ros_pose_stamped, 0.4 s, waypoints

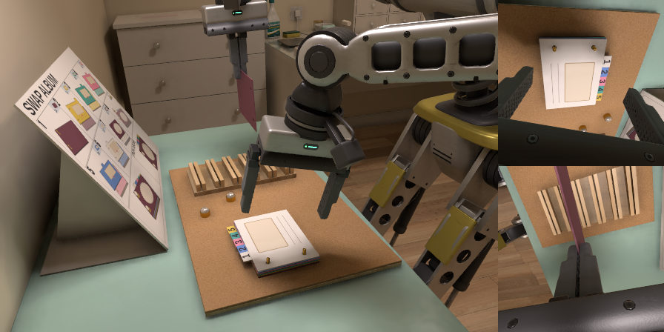R 468 -52 223, -3 2 -100, 100 -3 -3, 1. L 488 241 105, 21 -13 -97, 96 -14 23, 102. Base. Camera 651 676 404, -23 -86 -45, -96 28 -5
right_pose: {position: {x: 0.4680, y: -0.0524, z: 0.2234}, orientation: {x: -0.718, y: -0.696, z: 0.002, w: 0.019}}
right_gripper: {position: 0.0010}
left_pose: {position: {x: 0.4879, y: 0.2411, z: 0.1048}, orientation: {x: 0.754, y: 0.645, z: 0.038, w: 0.118}}
left_gripper: {position: 0.1018}
base: {forward: 0.0000, left: 0.0000, turn_left: 0.000}

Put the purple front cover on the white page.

right_pose: {position: {x: 0.4747, y: 0.0198, z: 0.2253}, orientation: {x: -0.803, y: -0.569, z: 0.034, w: 0.173}}
right_gripper: {position: 0.0000}
left_pose: {position: {x: 0.4795, y: 0.2126, z: 0.1727}, orientation: {x: 0.800, y: 0.507, z: 0.139, w: 0.289}}
left_gripper: {position: 0.1098}
base: {forward: -0.0001, left: 0.0000, turn_left: 0.000}
